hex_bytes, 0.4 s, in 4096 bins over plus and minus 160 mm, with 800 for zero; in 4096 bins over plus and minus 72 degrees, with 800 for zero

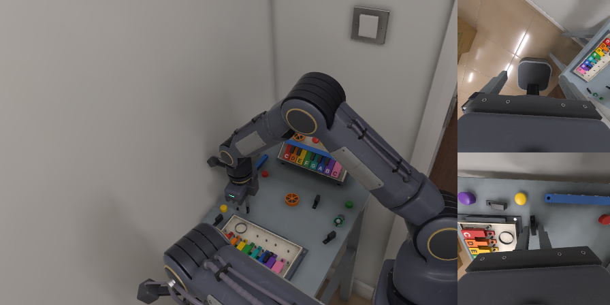R -58 876 716, 0 100 0, 46 0 89, 18. L -86 637 261, 0 100 0, 14 0 99, 110. Base. Camera 901, -8 68 73, 99 12 0

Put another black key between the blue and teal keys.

8008047D48018037F9FFA800800800800800800000800800800
